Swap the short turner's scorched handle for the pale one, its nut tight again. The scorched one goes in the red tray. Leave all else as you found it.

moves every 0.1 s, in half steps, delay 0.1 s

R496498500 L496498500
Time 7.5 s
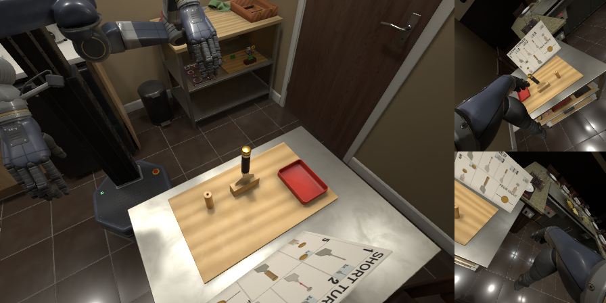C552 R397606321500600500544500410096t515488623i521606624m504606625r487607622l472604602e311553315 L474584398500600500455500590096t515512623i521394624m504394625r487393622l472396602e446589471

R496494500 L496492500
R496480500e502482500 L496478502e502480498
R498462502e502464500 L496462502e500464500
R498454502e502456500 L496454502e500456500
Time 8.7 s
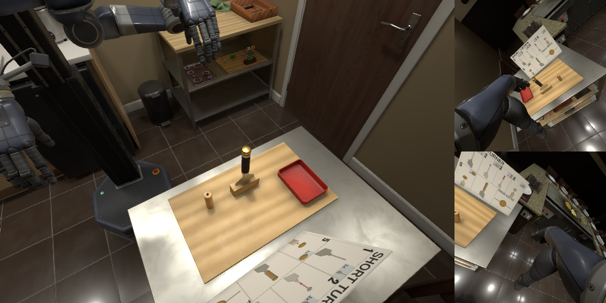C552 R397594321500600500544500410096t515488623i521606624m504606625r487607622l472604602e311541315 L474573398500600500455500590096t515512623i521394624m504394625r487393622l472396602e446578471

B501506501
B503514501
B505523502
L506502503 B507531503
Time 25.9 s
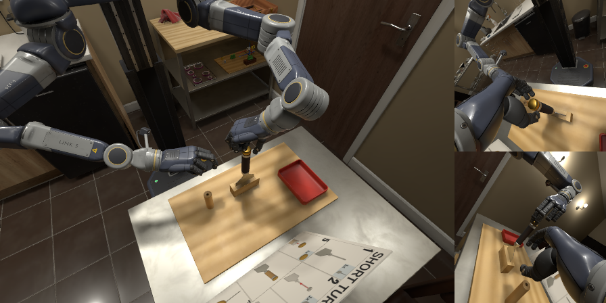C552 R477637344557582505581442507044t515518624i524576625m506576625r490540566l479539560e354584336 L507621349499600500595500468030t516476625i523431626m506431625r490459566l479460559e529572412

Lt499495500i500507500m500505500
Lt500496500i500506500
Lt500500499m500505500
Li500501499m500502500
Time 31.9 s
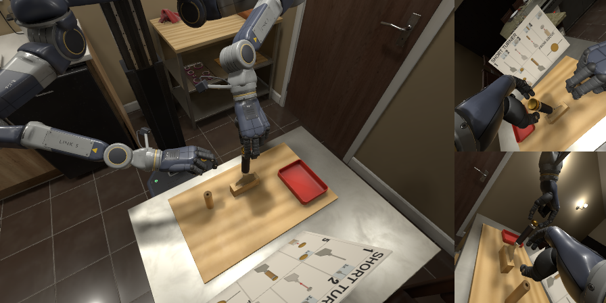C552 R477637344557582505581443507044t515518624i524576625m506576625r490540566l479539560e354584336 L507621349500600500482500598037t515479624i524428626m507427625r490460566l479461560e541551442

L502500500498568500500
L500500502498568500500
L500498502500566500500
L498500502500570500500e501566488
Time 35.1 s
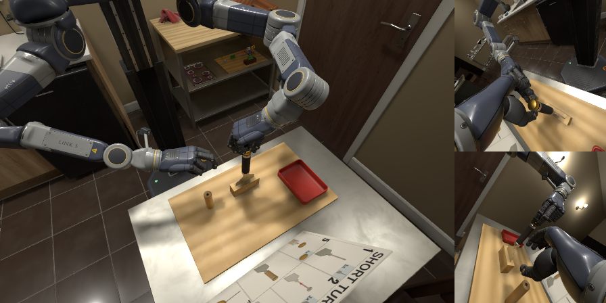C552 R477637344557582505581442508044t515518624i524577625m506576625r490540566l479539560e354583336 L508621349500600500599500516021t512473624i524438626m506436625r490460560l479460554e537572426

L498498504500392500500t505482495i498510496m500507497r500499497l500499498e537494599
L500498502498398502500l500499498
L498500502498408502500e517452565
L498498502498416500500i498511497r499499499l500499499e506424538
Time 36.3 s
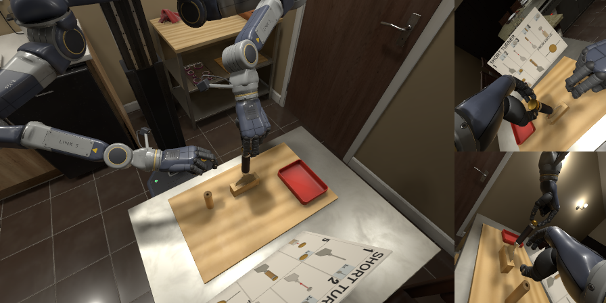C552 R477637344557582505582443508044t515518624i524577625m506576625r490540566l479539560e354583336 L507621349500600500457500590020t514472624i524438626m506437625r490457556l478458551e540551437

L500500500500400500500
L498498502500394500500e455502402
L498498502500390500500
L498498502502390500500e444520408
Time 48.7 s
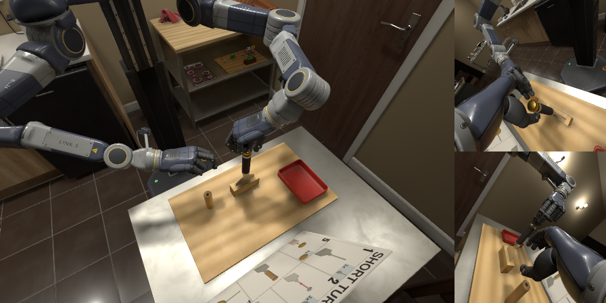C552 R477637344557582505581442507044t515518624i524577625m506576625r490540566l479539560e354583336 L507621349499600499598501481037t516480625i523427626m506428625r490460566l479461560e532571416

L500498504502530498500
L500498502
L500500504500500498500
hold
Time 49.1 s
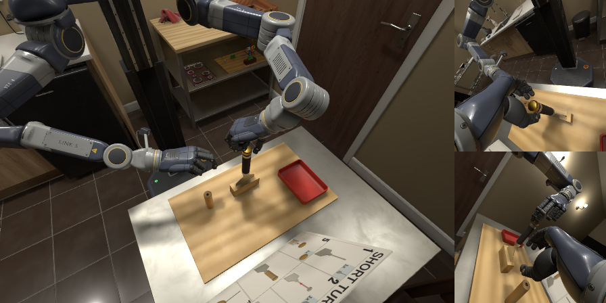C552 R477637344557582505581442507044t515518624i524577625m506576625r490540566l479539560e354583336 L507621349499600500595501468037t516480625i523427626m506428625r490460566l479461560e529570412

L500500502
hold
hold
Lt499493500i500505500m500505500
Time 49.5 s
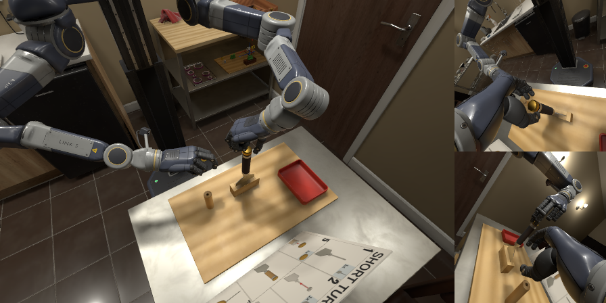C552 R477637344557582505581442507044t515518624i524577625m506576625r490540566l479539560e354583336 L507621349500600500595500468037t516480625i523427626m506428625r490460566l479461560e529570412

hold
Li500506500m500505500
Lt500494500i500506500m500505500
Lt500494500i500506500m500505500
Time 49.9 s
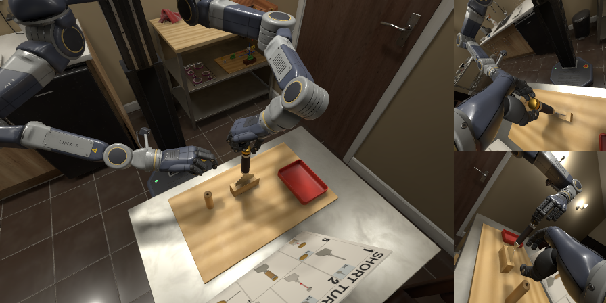C552 R477637344557582505581443507044t515518624i524577625m506576625r490540566l479539560e354583336 L507621349500600500595500468024t515473625i524433626m506434625r490460566l479461560e529570412

Lt500499500i500501500m500505500
Lt501494498i500503499m500502499l500500499
Lt501487496i499506498m500504498r500499498l500500498
Lt502480494i499509497m499506497r500500497l501500497
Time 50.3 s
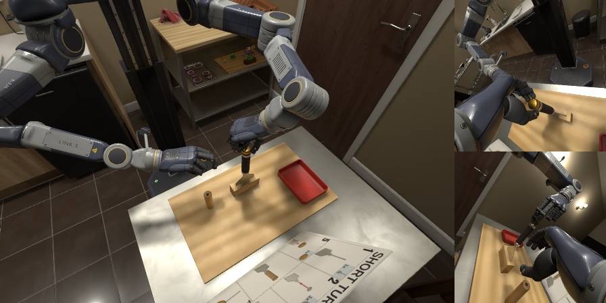C552 R477637344557582505581442507044t515518624i524577625m506576625r490540566l479539560e354583336 L507621349500600500595500468022t515472625i524435626m507435625r490460565l479461559e529570412

Li499509497m499508497r500500497
L498496502500496500500i499510497r500500497l501499497
L498496502500476500500r500500497
L498498504500450500500r500500497l500500498
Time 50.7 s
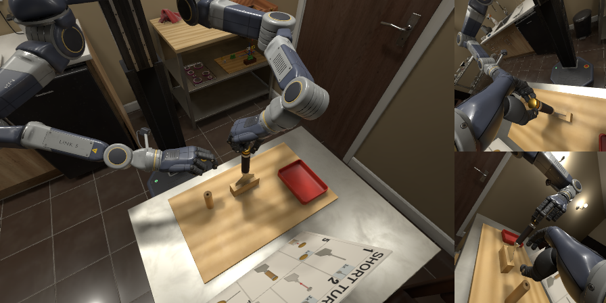C552 R477637344557582505581442507044t515518624i524577625m506576625r490540566l479539560e354583336 L507621349500600500597500475020t514470624i525435625m506436625r490460561l479460555e530571414

L500498504500422500500r500500497l500500498e542514572
L500498504500402500500
L498498504498394500500t504482495r500499497l500499498e543504602
L498496502498394500500
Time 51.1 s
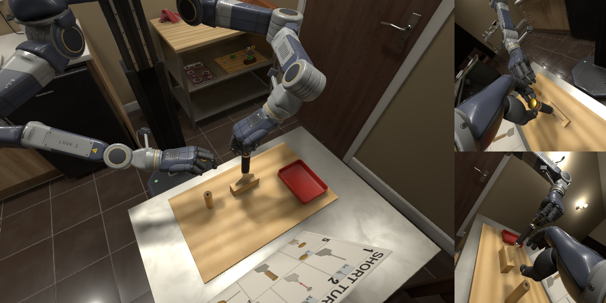C552 R477637344557582505581443508044t515518624i524577625m506576625r490540566l479539560e354583336 L508621349500600500591500542020t514471624i525436625m506436625r490460558l479460553e540573433

L498496502498402500500e522478572
L498496500498410500500r499499499l500499499e516444557
L498496500498418500500
L496496502498426500500
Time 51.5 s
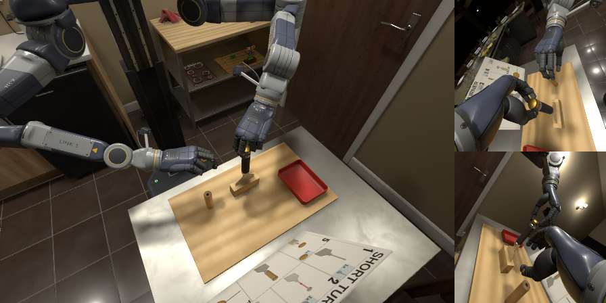C552 R477638344557582505581443507044t515518624i524577625m506576625r490540566l479539560e354583336 L508621349500600500544500590020t514470625i525436625m506436625r490458557l478459552e543563446

L496496502498430502500i497510497r500499499l500499499
L498498502500432502500e492456485
L498498502502430500500e493476475
L498498500500428500500
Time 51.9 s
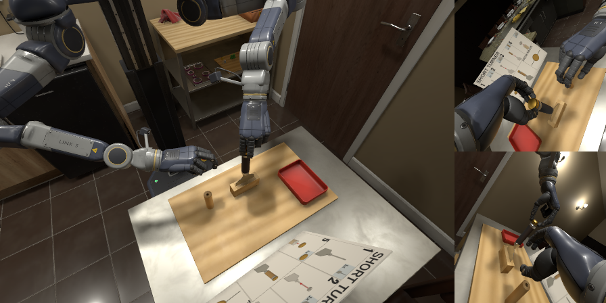C552 R477637344557582505581443507044t515518624i524577625m506576625r490540566l479539560e354583336 L508621349500600500494500600020t514470625i524435625m506436625r490458556l478458551e542553444

L498496500500422500500
L498496500500410500500e478484430
L498498500500402500500
L498498500500396500500e459500402
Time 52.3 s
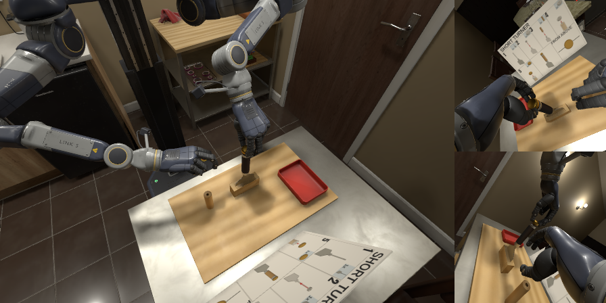C552 R477637344557582505582443507044t515518624i524577625m506576625r490540566l479539560e354583336 L507621349499600499435500576020t514470625i524435625m506436625r490458556l478458551e538551431

L500496502502392500500
L500496502502390500500e445512405
L498498504502390500500
L496498504504390500500e435494423
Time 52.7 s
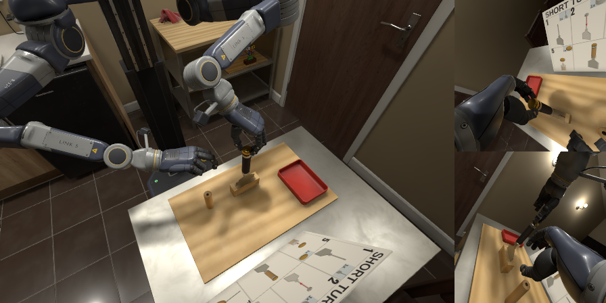C552 R477638344557582505581443507044t515518624i524577625m506576625r490540566l479539560e354583336 L508621349499600498400500505020t514470625i524435625m506436625r490458556l478458551e528554411

L497500506504390500500e426462432
L498498504502390500500e427460443
L498496502500398502500e439480454
L500496502500420502500e458500466
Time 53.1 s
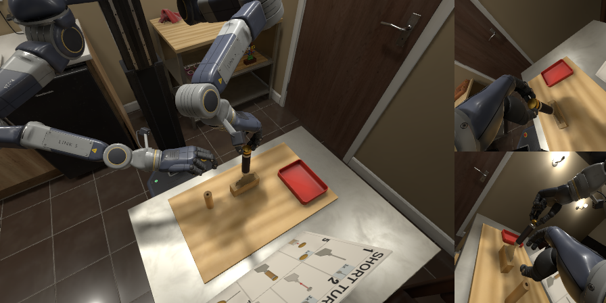C552 R477637344557582505581442507044t515518624i524577625m506576625r490540566l479539560e354583336 L507621349500600499427500431020t514470625i524435625m506436625r490458556l478458551e513547399

L500496504500446500500
L500496504500472500500
hold
hold
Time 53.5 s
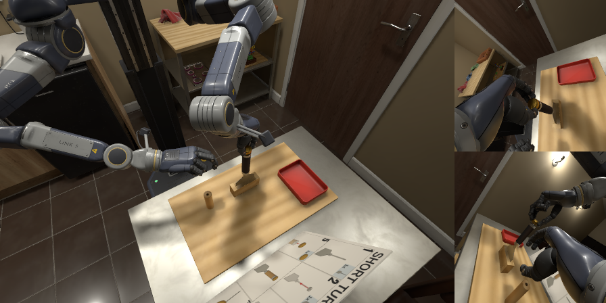C552 R477637344557582505581443507044t515518624i524577625m506576625r490540566l479539560e354583336 L508621349500600500448500415020t514470625i524435625m506436625r490458556l478458551e511549397

L498498504
hold
Lt502490497i499506498m500504498
L500498502500502500500t500499500i500501500m500501500
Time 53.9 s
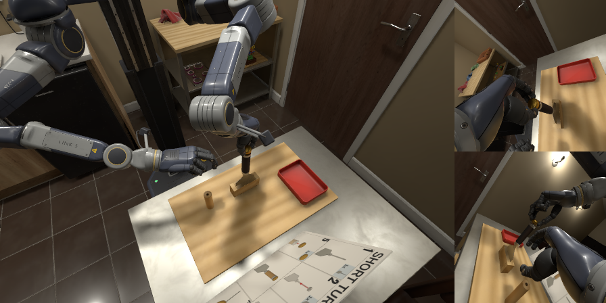C552 R477637344557582505581442507044t515518624i524577625m506576625r490540566l479539560e354583336 L507621349500600500447500415020t514471625i524435625m506436625r490458556l478458551e511549397

Lt500501500i500499500m500499500
L498496504500504500500t500502500i500497500m500497500
L498498504500514500500t500503500i500496500m500496500
L500498504500534500500t500507500i500493500m500493500r500501502l500501501
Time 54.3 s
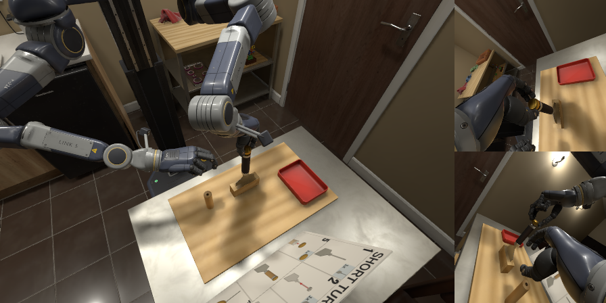C552 R477637344557582505581442507044t515518624i524577625m506576625r490540566l479539560e354583336 L507621349500600500443500418026t514474625i524432626m506433625r490458556l478458551e511548397

L502498504500558500500t501506500i500495500r500501504l501502503e510472515
L500498502498584500500l501502506
L500500502498600500500m501498500r500501506l500500504e524458536
L500500504500606500500l500501502
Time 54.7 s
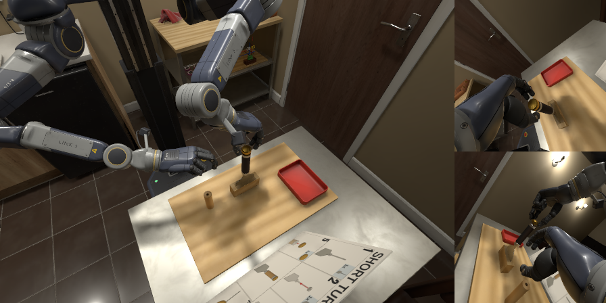C552 R477638344557582505581442507044t515518624i524577625m506576625r490540566l479539560e354583336 L507621349499600499407499464037t515479625i524427626m506427625r490459561l478460556e515541403

L500498504500606498500r500501505l500500502e550484557
L498498504500606500500r500500502e566506569
L498500502500606500500r500500502
L500500502498606500500l500500501e566520589
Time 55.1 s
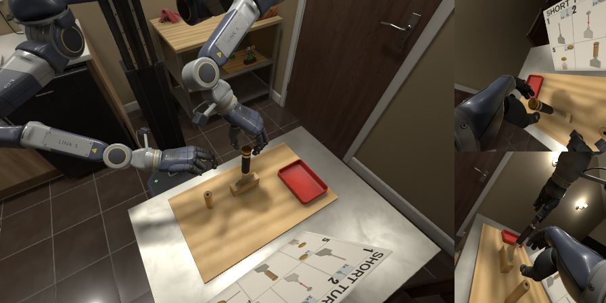C552 R477637344557582505581442507044t515518624i524577625m506576625r490540566l479539560e354583336 L507621349500600500410500543038t515480625i524427626m507427625r490460565l478460558e527539418

L498498504498604500500e571546601
L500498504500600500500e561554598
L502498502500594500500l501500501
L500500500498582502500
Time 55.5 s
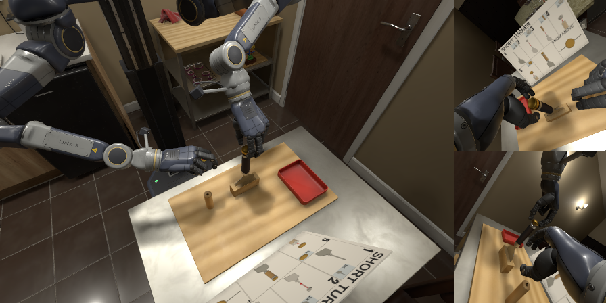C552 R477637344557582505581442507044t515518624i524577625m506576625r490540566l479539560e354583336 L507621349501600501464500593038t515480625i524427626m507427625r490460566l478460559e539547438

L500500500498572502500e515516547
L500500500500566502500l500501501
L502498500500564500500
L500498502498564500500e509552509
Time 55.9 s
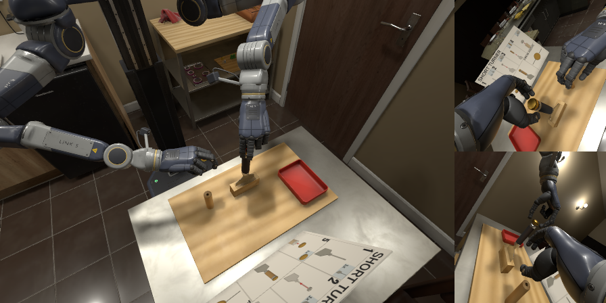C552 R477637344557582505581442507044t515518624i524577625m506576625r490540566l479539560e354583336 L507620349500600500515500599038t515480625i524427626m507427625r490460566l479461560e542553445

L500500502498566500500
L500500502500572500500e502568484
L498500502500580500500
L498498500500588500500e488548447
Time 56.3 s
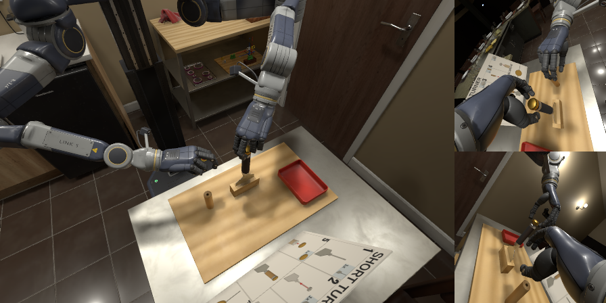C552 R477637344557582505581443507044t515518624i524577625m506576625r490540566l479539560e354583336 L508621349500600500564500577038t515480625i524427626m507427625r490460566l478461560e543566443

L498500500500598498500
L498500500500604498500e468514405
L496500502500608498500
L498498502500602498500
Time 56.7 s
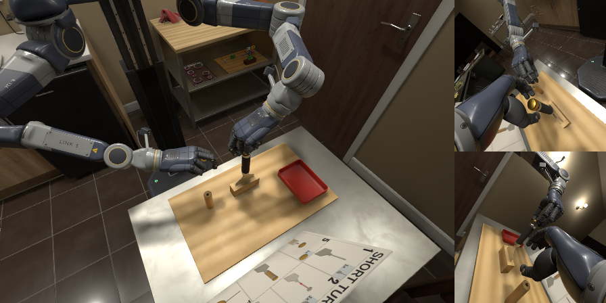C552 R477638344557582505582443507044t515518624i524577625m506576625r490540566l479539560e354583336 L508621349500600499599501511038t515480625i524427626m507427625r490460566l478461560e537571425

L498498502502582498500e449488415
L498498502502556498500
L498498502500528498500
L500500504
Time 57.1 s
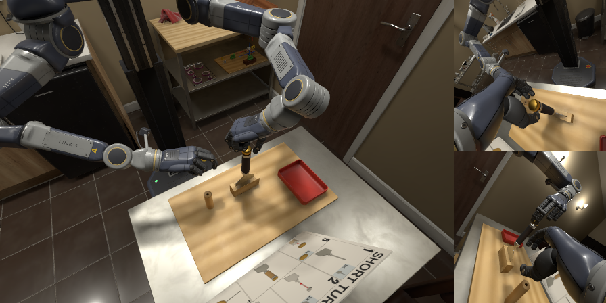C552 R477637344557582505581442508044t515518624i524577625m506576625r490540566l479539560e354583336 L507621349499600500595501468038t515480625i524427626m507427625r490460566l478461560e529569412

hold
hold
Lt500493500i500506500m500505500
hold
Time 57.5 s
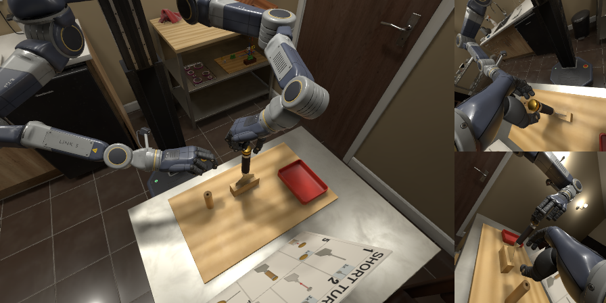C552 R477637344557582505581443507044t515518624i524577625m506576625r490540566l479539560e354583336 L508620349500600500595500467035t515478625i524428626m507428625r490460566l478461560e529569412

Li500506500m500505500
Lt500494500i500506500m500505500
Lt500494500i500506500m500505500
Lt500499500i500501500m500505500
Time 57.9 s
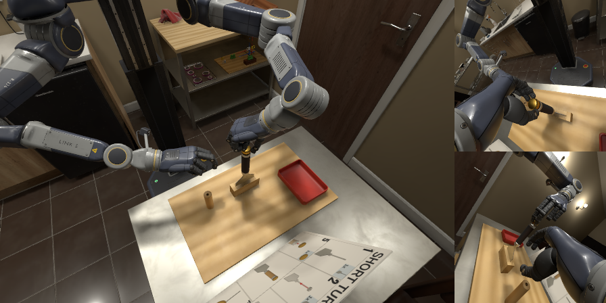C552 R477637344557582505581442507044t515518624i524577625m506576625r490540566l479539560e354583336 L507620349500600500595500468023t515473625i524435626m507434626r490460566l478461560e529569412

Lt500495499i499503499m500501500
Lt501488497i499506498m500503498r500500499l500500498
Lt502481494i499509497m499506497r500500497l501500497
Lt502480494i499510497m499508497
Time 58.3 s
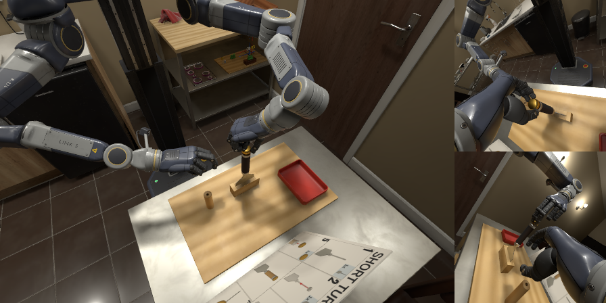C552 R477637344557582505581442507044t515518624i524577625m506576625r490540566l479539560e354583336 L508621349500600500595500468021t515471625i524435626m506435625r490460565l479461558e529569412

L498498502500494500500r500500497l501499497
L498498502500474500500i498510497m500508497r500500497
L498500502500450500500l501500498e529506543
L500500504500424500500r500500497l500500498
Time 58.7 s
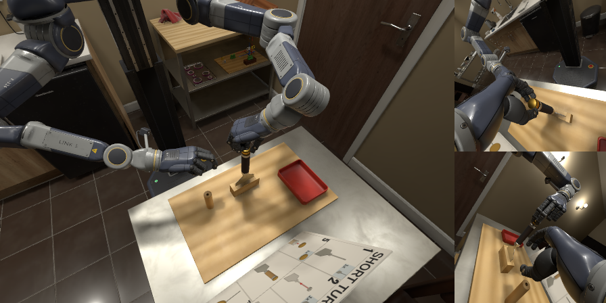C552 R477638344557582505581442507044t515518624i524577625m506576625r490540566l479539560e354583336 L507621349500600500599500487020t514470625i524436626m506435625r490460561l479460555e533570417

L500498504500406500500e546506590
L500498504498398500500r500499497l500500498
L498498502498398500500e532488587
L498498502498400502500l500499498e524464576
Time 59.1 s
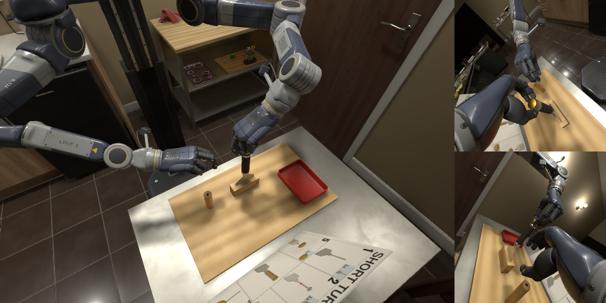C552 R477637344557582505581443507044t515518624i524577625m506576625r490540566l479539560e354583336 L508621349501600500582499557020t514471625i524436625m506435625r490459558l479460553e541569437

L498498500498406502500r499499498e512432553
L498498502498418500500
L498498502500430500500
L498498502500434500500t503482494r500498499l500499499e492446499
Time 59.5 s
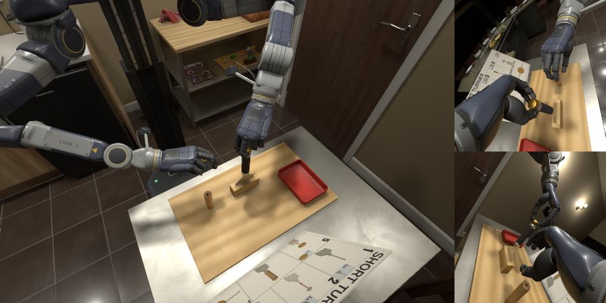C552 R477637344557582505581442507044t515518624i524577625m506576625r490540566l479539560e354583336 L508621349500600500534500594020t514471625i524436625m506435625r490459556l478459551e542554445

L498500502500436500500e495478492
L496500502500436500500e501508488
L498500502500434500500e501538476
L500498500500424500500e500546464
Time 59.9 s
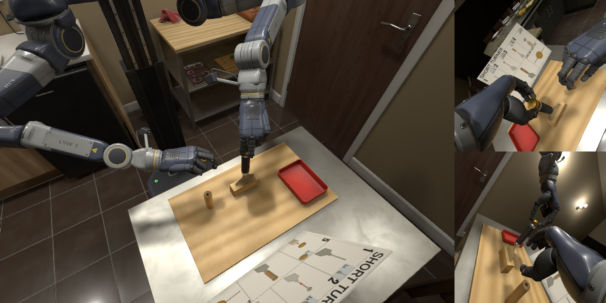C552 R477637344557582505581442508044t515518624i524577625m506576625r490540566l479539560e354583336 L507621349500600500486500599020t515470624i524436625m506435625r490457556l478458551e542554443

L500498500500412500500
L500498500500402500500
L498500500500398500500e466502405
L498500500502396500500e453490398
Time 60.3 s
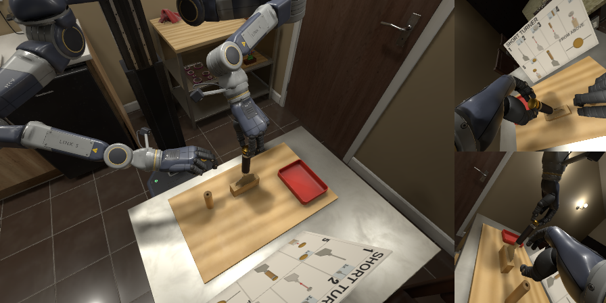C552 R477637344557582505582443507044t515518624i524577625m506576625r490540566l479539560e354583336 L508621349499600499426500567020t515470624i524436625m506435625r490457556l478458551e538558428

L498498502502396500500
L498498504502396500500e442506410
L498500504504396500500e437480420
L498500504504396500500e430454429
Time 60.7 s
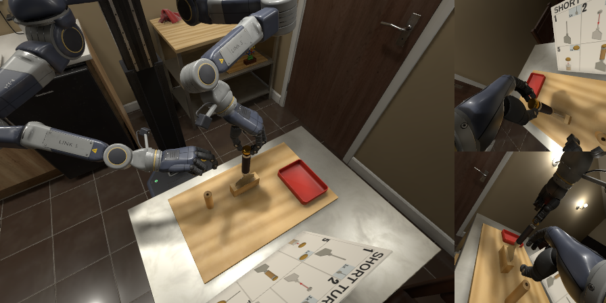C552 R477637344557582505581443507044t515518624i524577625m506576625r490540566l479539560e354583336 L508621349500600499400500495020t515470624i524436625m506435625r490457556l478458551e526555409

L498498504502396500500e429448441
L498498504500406500500e439464454
L500498502500420500500e452486465
L502498502500434500500e465500474
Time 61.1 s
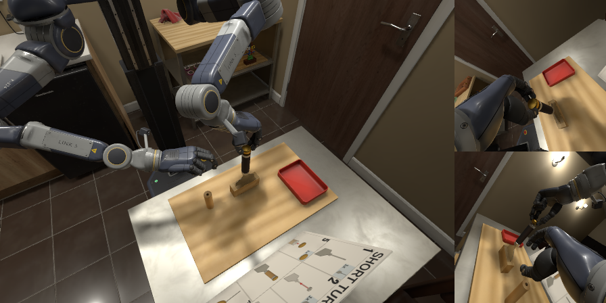C552 R477637344557582505581442507044t515518624i524577625m506576625r490540566l479539560e354583336 L507621349500600500427500431020t515470624i524436625m506435625r490457556l478458551e513547399

L500498502500450502500
L498498504500468502500
hold
hold
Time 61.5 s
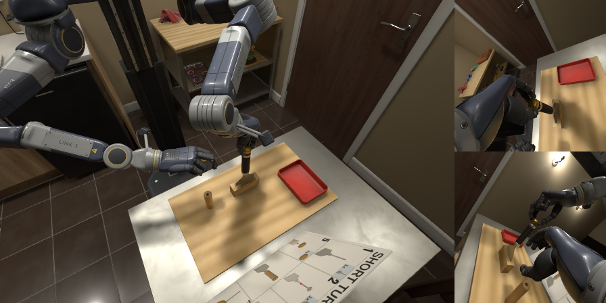C552 R477637344557582505581442507044t515518624i524577625m506576625r490540566l479539560e354583336 L507620349500600500447500415020t515470624i524436626m506435625r490457556l478458551e511549397

hold
L500496502
L500494502
L500490504
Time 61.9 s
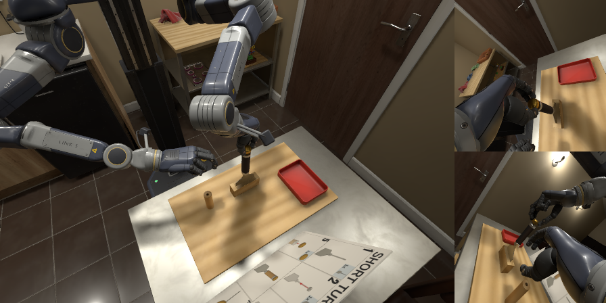C552 R477637344557582505581442507044t515518624i524577625m506576625r490540566l479539560e354583336 L507620349500600500447500415020t515470624i524436626m506435625r490457556l478458551e511549397

L500486504
L500484504e494488499
L500482504e490482497
L498482502e490484499
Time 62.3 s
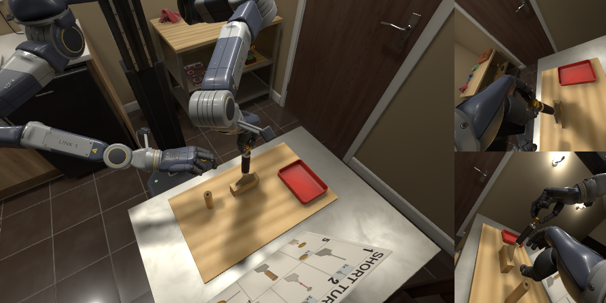C552 R477637344557582505581442507044t515518624i524577625m506576625r490540566l479539560e354583336 L508617349500600500447500415020t515470624i524436626m506435625r490457556l478458551e510546398

L498488502e492490497
hold
hold
hold
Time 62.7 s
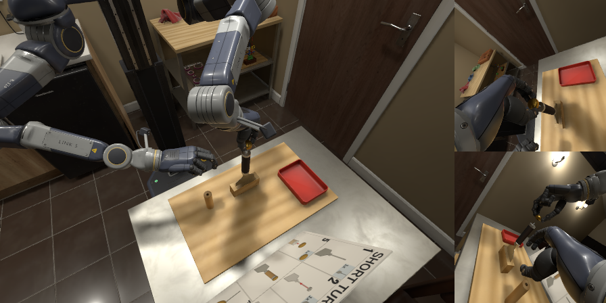C552 R477637344557582505581442507044t515518624i524577625m506576625r490540566l479539560e354583336 L507616349500600500447500415020t515470624i524436626m506435625r490457556l478458551e509544398

L500488504
L501480506500504500500
L508488517500522500500
L517504528500544500500
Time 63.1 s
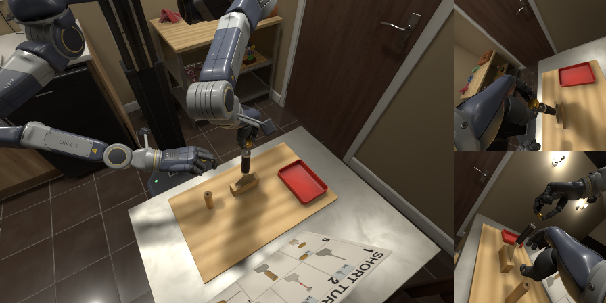C552 R477637344557582505581442507044t515518624i524577625m506576625r490540566l479539560e354583336 L508613350499600500441500419020t515470624i524436626m506435625r490457556l478458551e511542399

L526518537498562498500t501482495i498511497e535468543
L529528543500572498500e536464550
L529532547502576500500e546480557
L527528543500574500500e559506562
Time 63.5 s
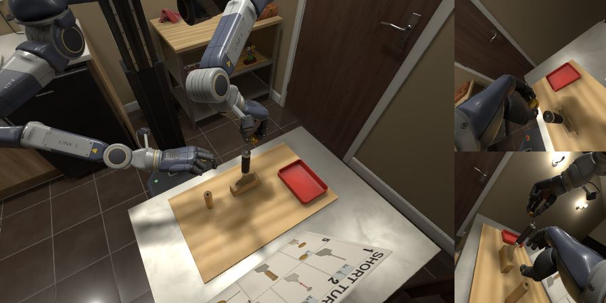C552 R477637344557582505581442507044t515518624i524577625m506576625r490540566l479539560e354583336 L514619359500600500409500459020t515471625i524436626m506435625r490457556l478458551e520536411

Re500506502 L515516527500546500500e543516544
Re498514504 L503504510500516500500
Re497516506
Re497516506
